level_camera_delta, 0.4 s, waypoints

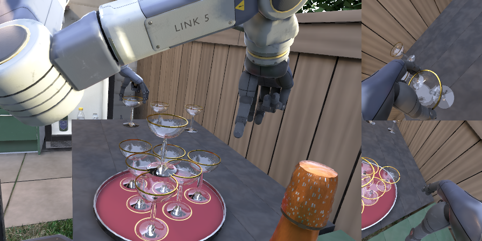R 140 125 437, -1 100 1, 48 0 88, 96, tips 15 -12 123, 24 106 124, 6 106 125, -10 41 65, -22 39 59. L -178 262 1076, 0 100 0, -99 0 -13, 84, tips 15 3 124, 24 -97 125, 6 -95 125, -10 -40 61, -21 -40 55. Base. Camera 1141, 4 30 95, 99 -13 0

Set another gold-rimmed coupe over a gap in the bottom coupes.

R504500496500502499500t500500500i500500500m500500500r500499501l500500500 L527465406500504500485t501485501i499507501m500508500r500499496l500499497 B500500500
